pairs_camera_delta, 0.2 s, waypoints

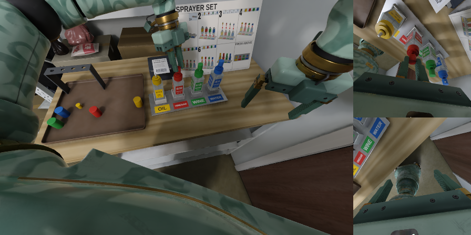R 244 -25 311, 0 51 86, 95 27 -16, 110. L 5 -190 439, 23 68 69, 72 -60 35, 18. Base. Head 18 60. Camera 458, 0 -50 -87

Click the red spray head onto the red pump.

R: position x=+0 y=-1 z=+0 | L: position x=+0 y=-1 z=-3 rotation rx=+0.0 ry=-0.3 rz=+0.2 grip=-18 | base forward=+0 left=+0 turn_left=+0.0
